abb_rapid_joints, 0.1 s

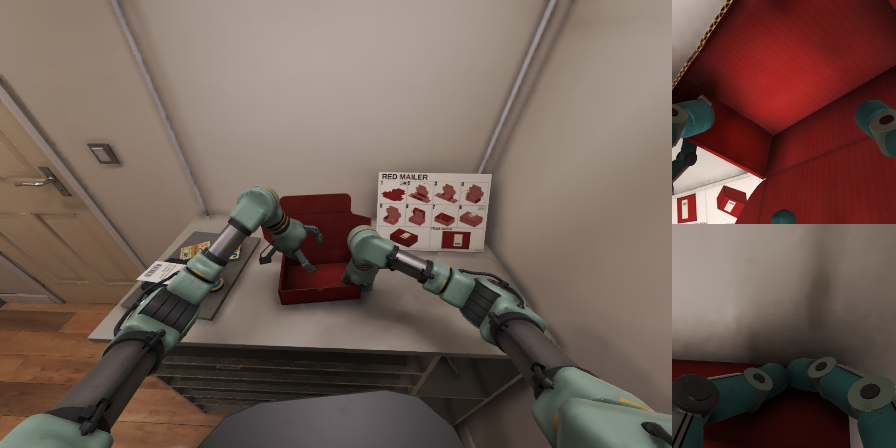R joints 56 24 -65 94 85 -118 -48, 560 -126 35, 26 -5 -97, -79 56 -24, 9, tips 0 -6 145, 9 6 147, -17 13 144. L joints 58 15 -42 84 98 -117 -19, 598 36 142, 17 -39 -90, 30 89 -33, 94, tips 0 56 147, 47 -27 147, -47 -27 147. Torso joints 435. Base. Camera 114 -8 633, 79 -7 -62, -9 -100 0
T_ROB_R: MoveAbsJ [56.3,23.7,-64.6,93.8,84.6,-117.8,-47.8], vmax, fine, tool0;
T_ROB_R: g_MoveTo 9.3;
T_ROB_R: Set_thumb [0.0,-6.1,144.8];
T_ROB_R: Set_index [8.7,5.7,147.4];
T_ROB_R: Set_middle [-16.8,13.3,143.7];
T_ROB_L: MoveAbsJ [58.2,14.9,-41.9,84.1,97.9,-116.9,-19.4], vmax, fine, tool0;
T_ROB_L: g_MoveTo 93.8;
T_ROB_L: Set_thumb [0.0,55.5,147.0];
T_ROB_L: Set_index [47.2,-27.4,147.2];
T_ROB_L: Set_middle [-47.2,-27.4,147.0];
Set_torso [434.9];
Set_base [0.0,0.0,0.0];

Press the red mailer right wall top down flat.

T_ROB_R: MoveAbsJ [56.9,24.1,-63.2,92.0,88.2,-116.4,-54.7], vmax, fine, tool0;
T_ROB_R: g_MoveTo 41.4;
T_ROB_R: Set_thumb [0.0,-30.1,145.8];
T_ROB_R: Set_index [25.7,14.7,146.4];
T_ROB_R: Set_middle [-36.8,22.3,145.7];
T_ROB_L: MoveAbsJ [61.1,22.8,-44.9,83.6,104.1,-121.8,-8.9], vmax, fine, tool0;
T_ROB_L: g_MoveTo 98.0;
T_ROB_L: Set_thumb [0.0,57.0,147.0];
T_ROB_L: Set_index [49.2,-28.9,147.0];
T_ROB_L: Set_middle [-49.3,-28.8,146.9];
